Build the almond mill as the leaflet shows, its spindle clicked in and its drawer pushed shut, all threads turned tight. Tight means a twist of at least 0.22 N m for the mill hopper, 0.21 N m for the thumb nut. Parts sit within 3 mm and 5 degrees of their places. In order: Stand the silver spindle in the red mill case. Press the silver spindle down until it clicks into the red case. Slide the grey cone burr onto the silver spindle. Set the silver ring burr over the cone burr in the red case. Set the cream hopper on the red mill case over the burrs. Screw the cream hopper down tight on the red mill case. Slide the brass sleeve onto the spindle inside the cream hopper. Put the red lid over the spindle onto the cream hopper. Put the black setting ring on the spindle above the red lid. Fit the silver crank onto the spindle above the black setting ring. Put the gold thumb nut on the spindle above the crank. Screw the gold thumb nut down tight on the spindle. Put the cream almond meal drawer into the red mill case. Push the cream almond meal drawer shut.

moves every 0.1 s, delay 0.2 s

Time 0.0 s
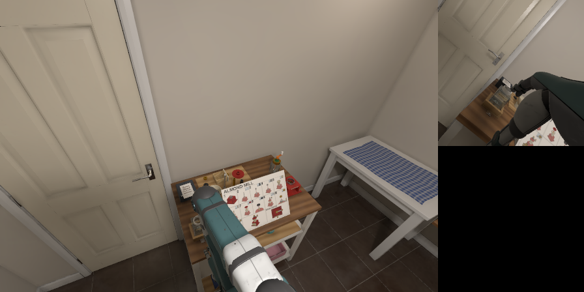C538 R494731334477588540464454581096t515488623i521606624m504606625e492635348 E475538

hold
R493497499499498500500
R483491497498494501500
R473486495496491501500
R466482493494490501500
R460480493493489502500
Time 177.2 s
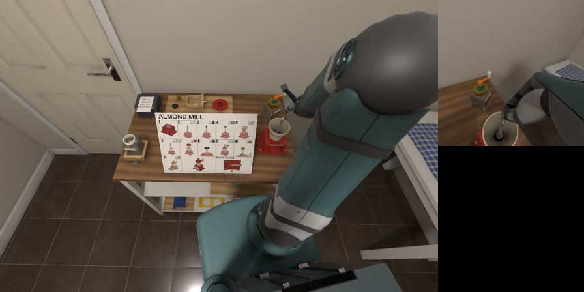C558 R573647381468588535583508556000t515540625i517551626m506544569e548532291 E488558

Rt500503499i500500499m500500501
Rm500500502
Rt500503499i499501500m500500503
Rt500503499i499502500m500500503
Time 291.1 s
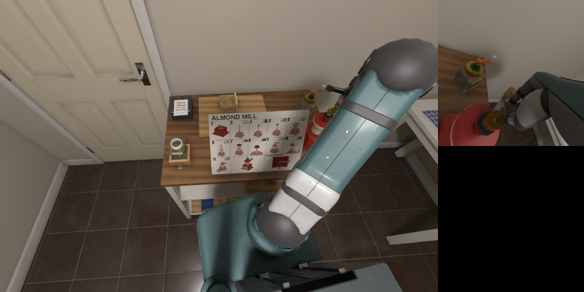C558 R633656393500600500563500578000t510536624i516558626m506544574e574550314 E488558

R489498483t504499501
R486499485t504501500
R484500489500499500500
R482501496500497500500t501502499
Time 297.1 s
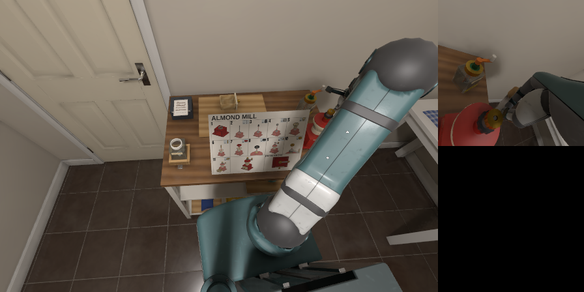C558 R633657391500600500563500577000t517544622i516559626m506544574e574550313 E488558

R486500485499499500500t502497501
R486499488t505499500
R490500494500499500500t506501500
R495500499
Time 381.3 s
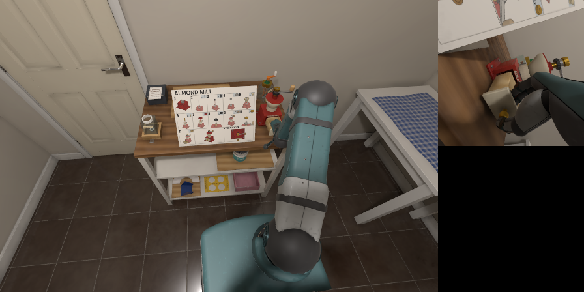C555 R585702417542585532482474595028t516524624i525566626m506569625e563581341 E493555

R500499504
R500500505
R500500505500500501500
R499499505
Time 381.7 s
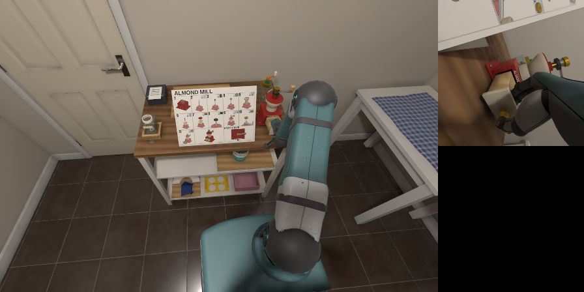C555 R585702418542585532482474595028t516524624i525566625m506569625e563582341 E493555

hold
hold
R501500500t502516496i498492498m499494499
hold
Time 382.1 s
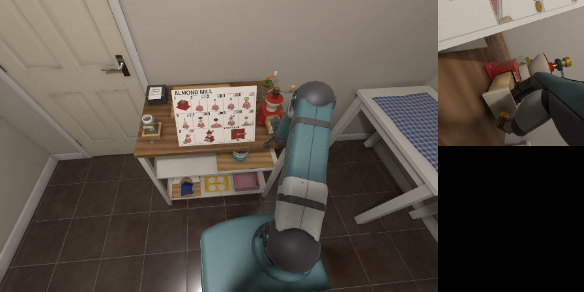C555 R585702419542585532482474595028t516524624i525566625m506569625e563582342 E493555

hold
hold
R499499504500501502500
R497499508499502505500
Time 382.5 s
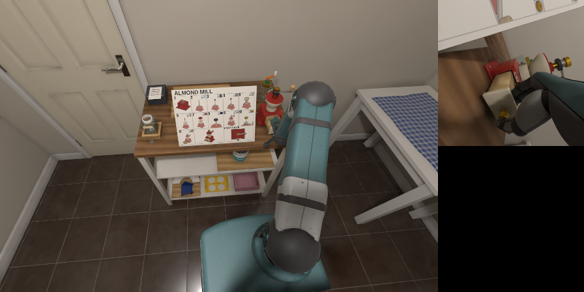C555 R585702420542585532482473595029t516524624i524566625m506569625e563582342 E493555

R496501510499503506500
R496502511500503506500
R496501511500502505500
R497500511499502504500
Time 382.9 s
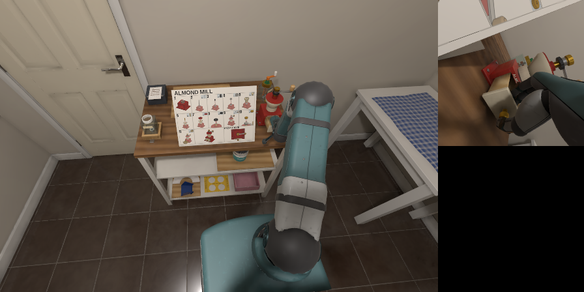C555 R583702423537588530487473595028t516524624i524566625m506569625e562583342 E493555

R498500511499501503500
R498500510500501502500
R499500508
R500499505500500501500
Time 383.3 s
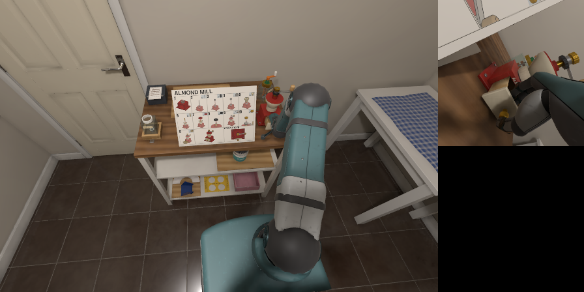C555 R582703428532591528490474596028t516524624i524567626m506569625e561585343 E493555

R500499503
hold
R500500500
hold
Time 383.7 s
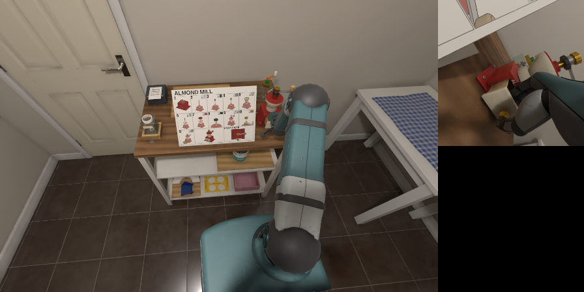C555 R582703430531591528491474596028t516524624i524567626m506569625e561585343 E493555

Rt501512497i499494498m500496498
Rt500504499i500498499m500498499
Rt500499500i500501500m500501500
Rt500497500i500503500m500503500
Rt500495500i500505500m500505500
Rt500495500i500508500m500506500
Rt500497500i500505500m500503500
Rt499500500
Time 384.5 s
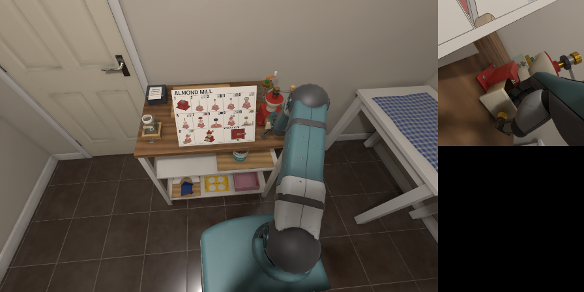C555 R582703430531591528491474596035t516521624i524570625m506572625e561585343 E493555

R500499500t500501500m501499500
R500493499
R500486497500500500500
R500482494
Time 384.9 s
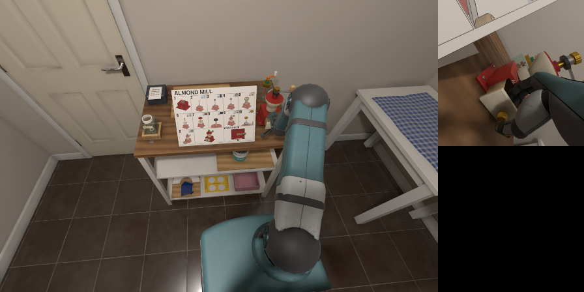C555 R582702429531591528491474596041t515519624i524575625m506575625e561584343 E493555

R499482491501500500500
R496487487503500500500
R493494483506500500500
R492500481509500499500
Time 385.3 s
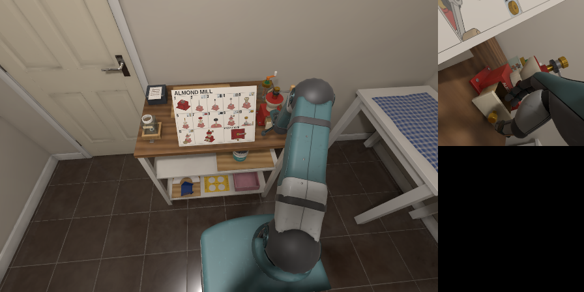C555 R582695427532590529491473596040t515519624i524575625m507574625e560579341 E493555

R492505481510500499500
R493511484510500500500
R494516488509500500500
R497519494507500500500
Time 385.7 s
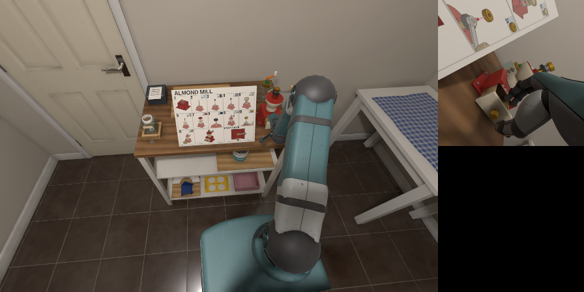C555 R578695419533585541491460591040t515519624i524575625m507574625e560579341 E493555

R499521499505500500500
R500519505
R499515510
R498508515500499500500
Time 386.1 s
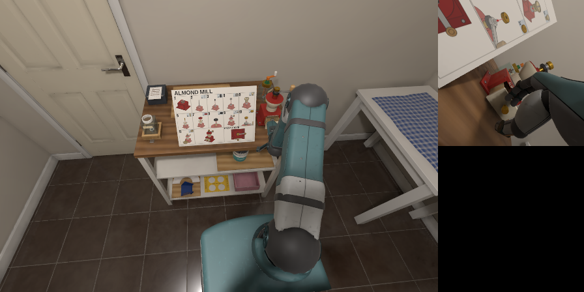C555 R577703417533581548491452587040t515519624i524575625m507574625e560589345 E493555

R498503519
R499501520500499500500
R499500518500499500500
R498499514
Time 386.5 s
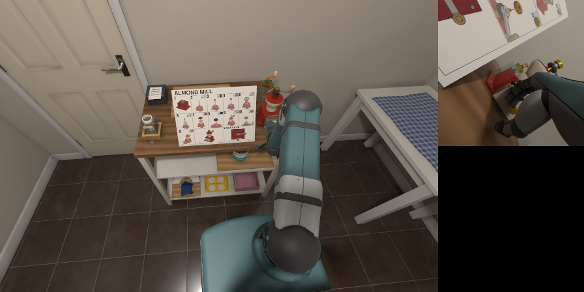C555 R576707423533581549490451587040t515519624i524575625m507574625e560592346 E493555

R499499510
hold
hold
Rm500504501
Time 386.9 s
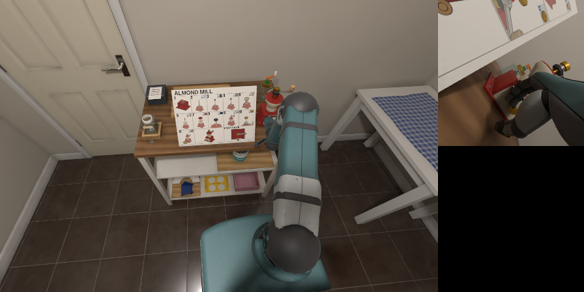C555 R576706430532581549490451587039t515519624i524575625m507572625e559594347 E493555

hold
R500500502m500505501
R500500503m500505501
R500500503m500506501
R500500504m500507501
Rm500508501
R501500504m500509502
R501500505m500510502
Rm500511502
Rm501512502
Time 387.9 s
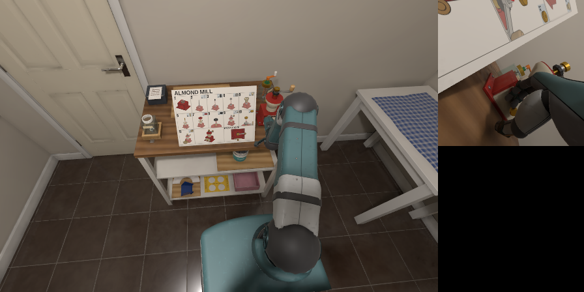C555 R576706430532581550490451586038t515519625i524574625m506570624e559595347 E493555

Rm501513502
Rm501514502
R501499503i499500500m501515502
R501495496497500499500
R502489488495500499500m501515502
R502480483493500499500m501512502
R502473481490499498500i501500500m500497500
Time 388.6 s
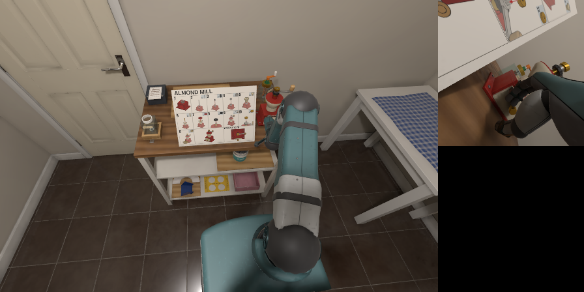C555 R576704427532582547489454588044t515519625i523574625m507582626e559591345 E493555

R502466485487498498500m499491499
R502463489486498498500m499490498
R501463491487498498500m500494499
R501465492489498499500
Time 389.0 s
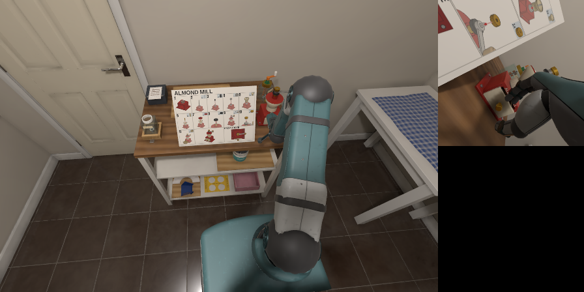C555 R577691420534588533486470594042t515519624i524574625m506577626e558573338 E493555

R501470493492499499500
R501475494494499499500m500499500
R500485496
R500495499499500500500
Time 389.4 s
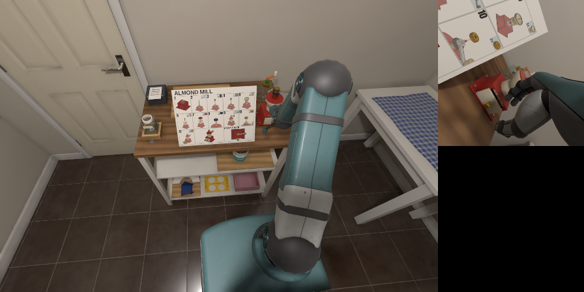C555 R577679417535591524483481597040t515519625i524574625m507575625e557562331 E493555

hold
hold
hold
hold
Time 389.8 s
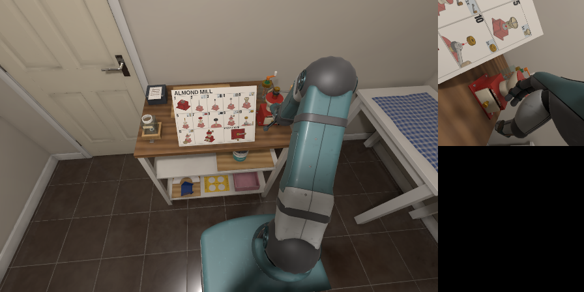C555 R577676416535591522483483597040t515519625i524574625m507574625e556559328 E493555

hold
hold
hold
hold
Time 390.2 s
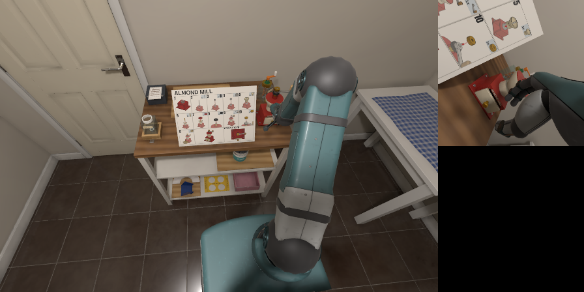C555 R577676416535591522483483597040t515519625i524574625m507574625e556559328 E493555

hold
hold
hold
hold
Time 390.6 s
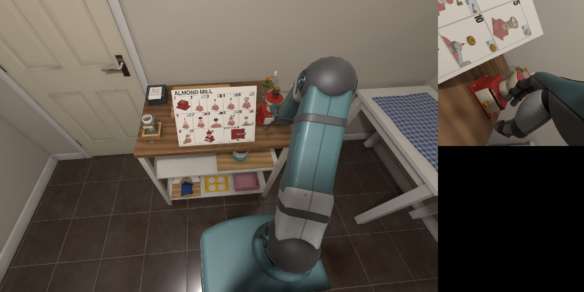C555 R577676416535591522483483597040t515519625i524574625m507574625e556559328 E493555

done
